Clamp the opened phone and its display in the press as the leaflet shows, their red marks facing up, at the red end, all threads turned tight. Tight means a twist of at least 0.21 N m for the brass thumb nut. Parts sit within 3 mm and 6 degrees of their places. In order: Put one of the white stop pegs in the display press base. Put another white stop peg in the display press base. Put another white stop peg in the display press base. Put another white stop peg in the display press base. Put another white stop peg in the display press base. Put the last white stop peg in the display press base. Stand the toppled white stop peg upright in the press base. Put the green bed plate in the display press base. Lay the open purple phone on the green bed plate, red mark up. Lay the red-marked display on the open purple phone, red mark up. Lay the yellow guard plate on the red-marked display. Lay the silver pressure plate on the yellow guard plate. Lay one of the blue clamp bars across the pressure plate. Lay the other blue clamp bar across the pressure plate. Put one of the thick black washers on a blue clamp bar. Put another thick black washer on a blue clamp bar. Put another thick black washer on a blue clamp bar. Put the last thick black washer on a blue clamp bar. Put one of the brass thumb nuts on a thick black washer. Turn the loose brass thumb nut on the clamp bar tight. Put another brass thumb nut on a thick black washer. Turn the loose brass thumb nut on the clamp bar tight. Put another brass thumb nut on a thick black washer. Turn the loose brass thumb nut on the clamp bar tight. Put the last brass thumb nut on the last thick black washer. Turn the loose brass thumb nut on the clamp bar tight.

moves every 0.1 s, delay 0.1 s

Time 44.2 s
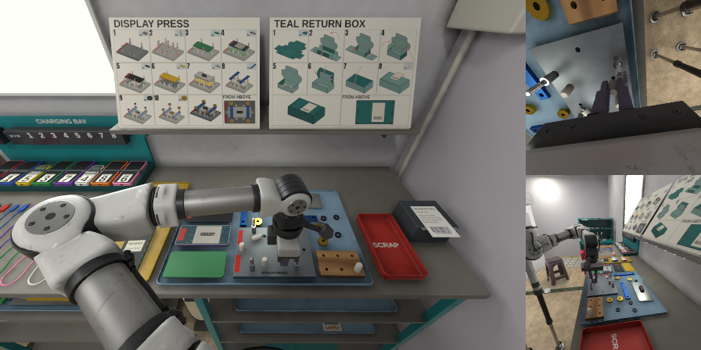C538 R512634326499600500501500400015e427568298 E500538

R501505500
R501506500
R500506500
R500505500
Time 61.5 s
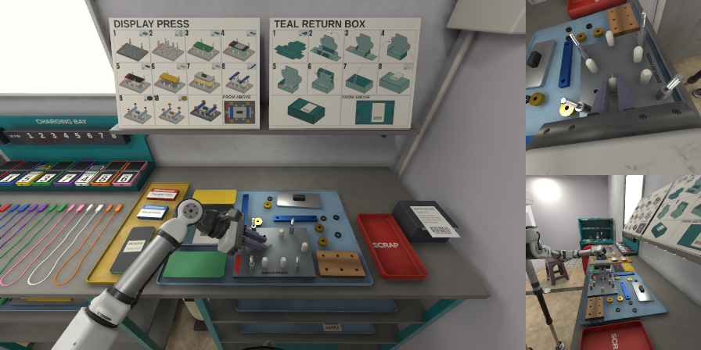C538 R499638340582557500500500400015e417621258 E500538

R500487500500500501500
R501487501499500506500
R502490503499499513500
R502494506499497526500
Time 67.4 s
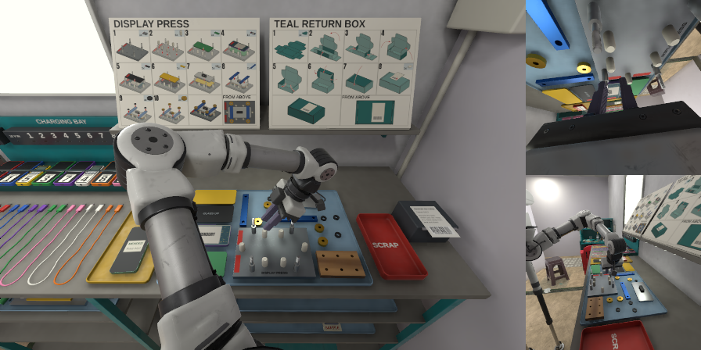C538 R499623349444582490518500402023e456549317 E500538

R464487483501503487540
R454497478501505483540e430518443
R447502475502505480540e425533430
R446502475502505480540e434535420
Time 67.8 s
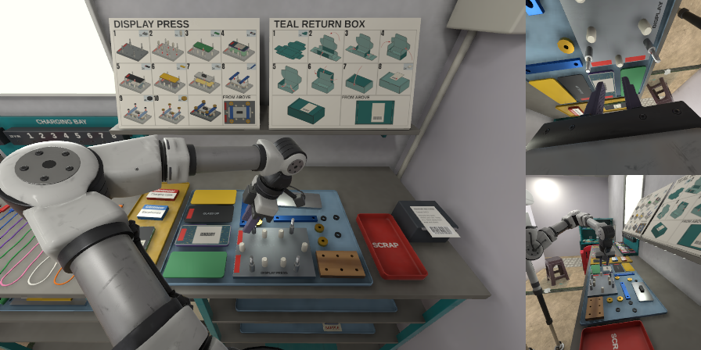C538 R483619341460592495512499401038e436547300 E500538

R446501475501505480536e450525412
R449501475501505481500e464523413
R455505479502504482500e476527424
R464511483502504485500
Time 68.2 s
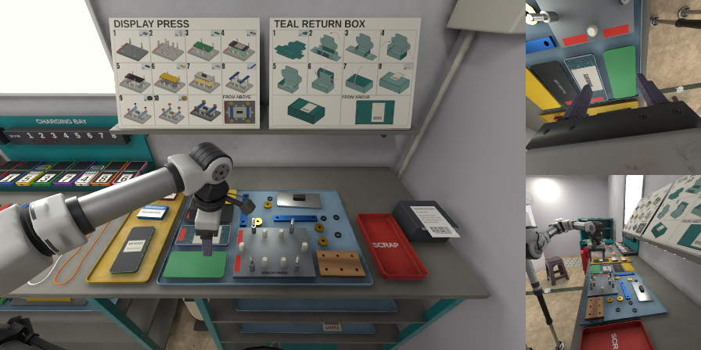C538 R462619331488599499504500400081e414559265 E500538

R476521489500503491500
R487528494
R495525498
R499517499
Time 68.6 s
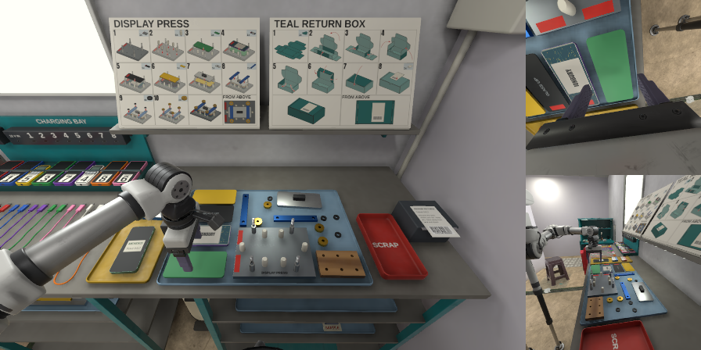C538 R453628327499600500501500400081e409570248 E500538

R500508499
hold
hold
hold
R500505500
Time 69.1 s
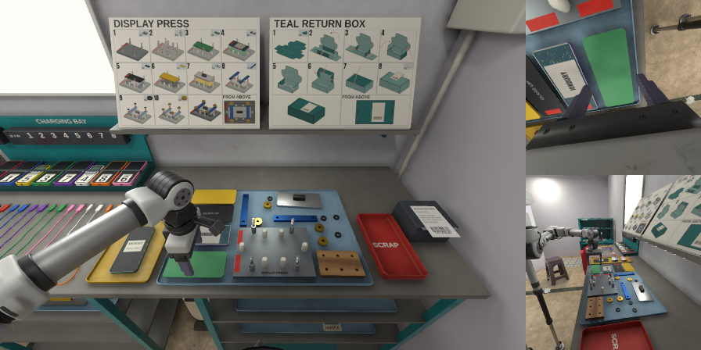C538 R452631326499600500501500400081e409572248 E500538

R499512500
R499517501
R499519501
R499516500
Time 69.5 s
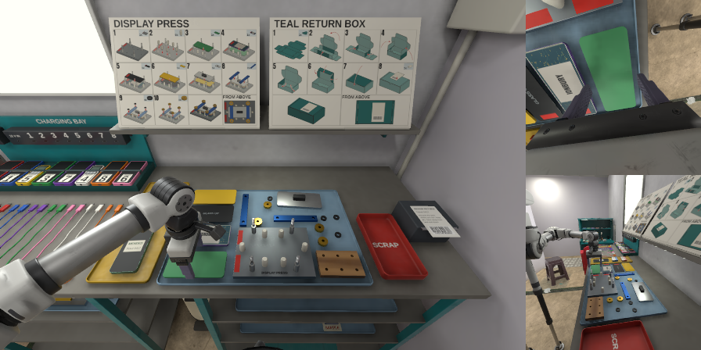C538 R452636327499600500501500400081e409574248 E500538

R499512500501500500485
R500506500
hold
hold
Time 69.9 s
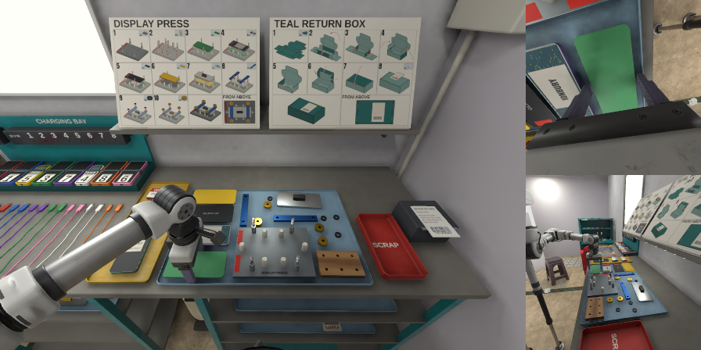C538 R452641327499600501501501400081e409576248 E500538

hold
hold
R500499500
R500493500500500500492
R500484500
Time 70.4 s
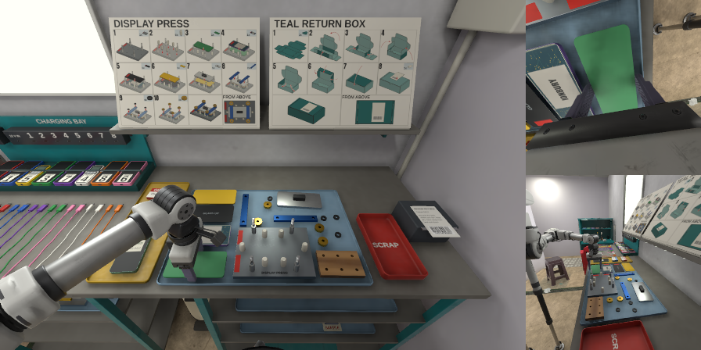C538 R452641327499600501501501400074e409576248 E500538

R500470500
R501459500
R507458501
R516465504
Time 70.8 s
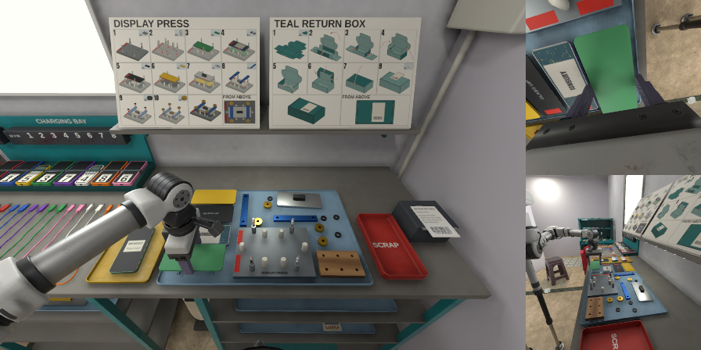C538 R452629327499600501501501400073e409571247 E500538

R533479507
R547490510
R558498511
R562500512
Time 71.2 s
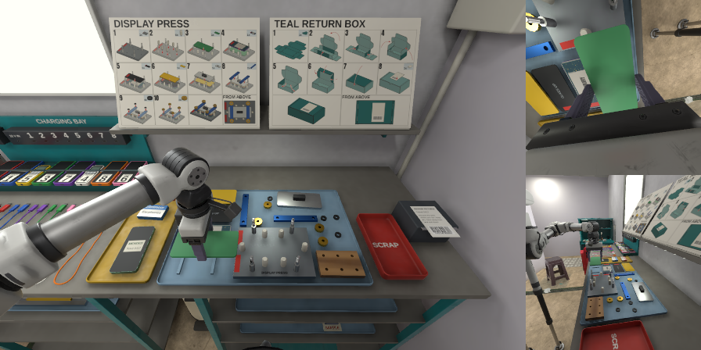C538 R465619329498600501501501400073e411564257 E500538

R563501513
R562501513
R556503511
R546507509
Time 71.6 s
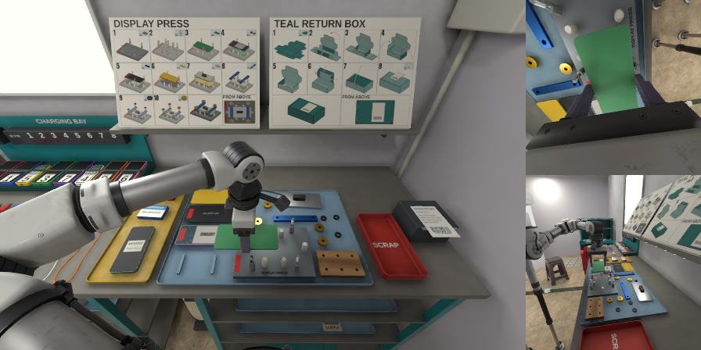C538 R491619335498600501501501400073e419559281 E500538

R531517506
R517526504499500500500
R507524502
R502517500
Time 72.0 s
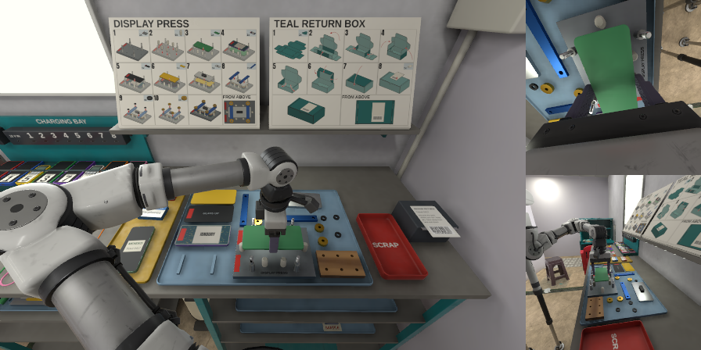C538 R505626338498600500501500400073e427559295 E500538

R500508499
hold
hold
hold
R499502500501500499500
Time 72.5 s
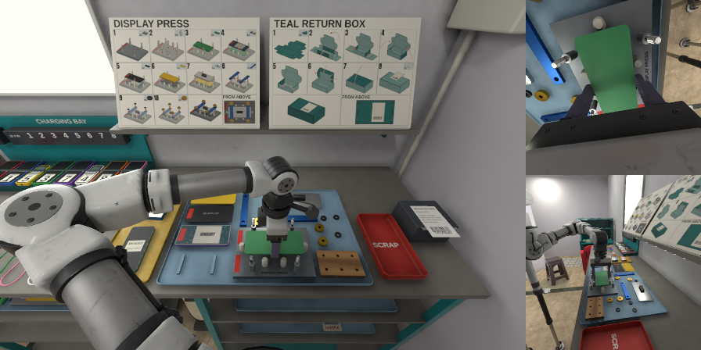C538 R506631338499600500501500400073e427561296 E500538

R499504500
R499506500
R500506500
R500506500
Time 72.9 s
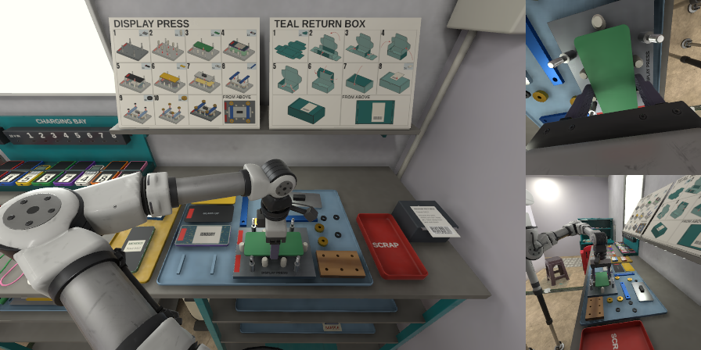C538 R505633338499600501501501400073e426562296 E500538

R500505500
R500505500
R500505500
R500505500
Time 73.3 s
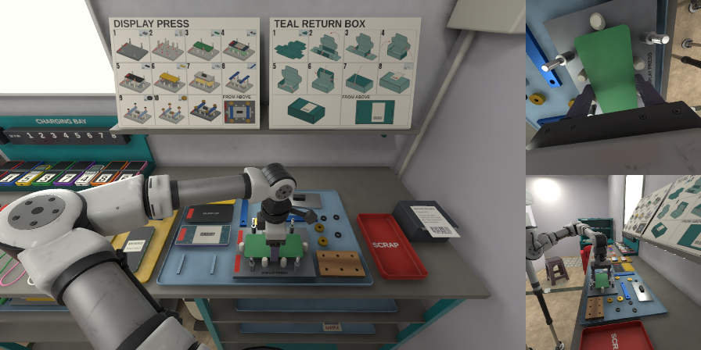C538 R505635338499600501501501400073e426563296 E500538

R500505500
R500505500
R500505500
R500505500
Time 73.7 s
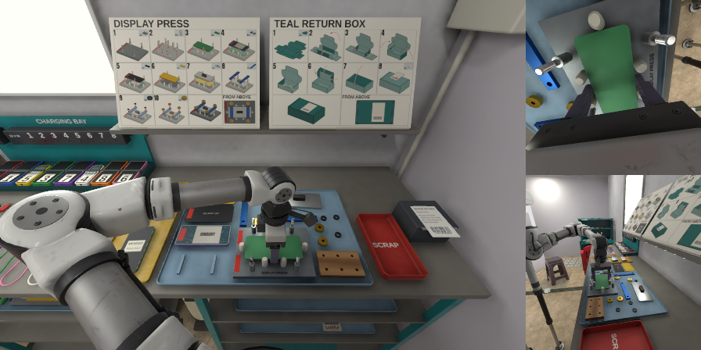C538 R505637338499600501501501400073e426564297 E500538

R500505500
R500504500
hold
hold
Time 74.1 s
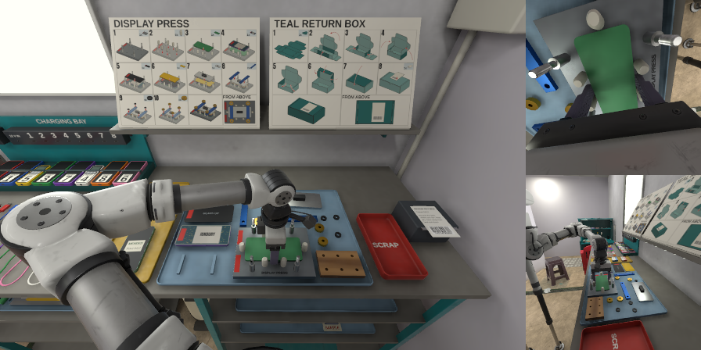C538 R505639338499600501501501400073e426565297 E500538

R500500500500500500510
R500499500500500500509
R500493500e499500499
R499483500
R499470500
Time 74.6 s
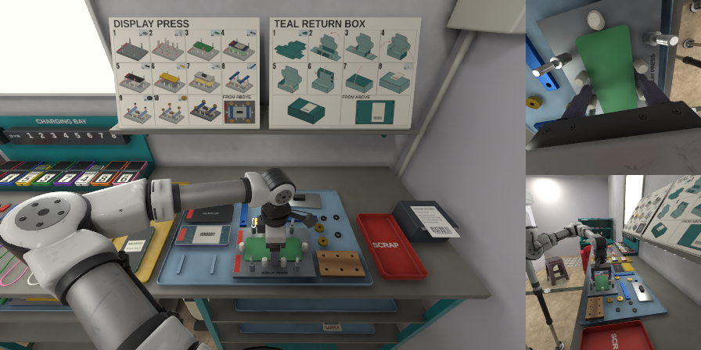C538 R505637338499600501501501400082e426565297 E500538

R497460501
R490462503
R479471505
R463484509
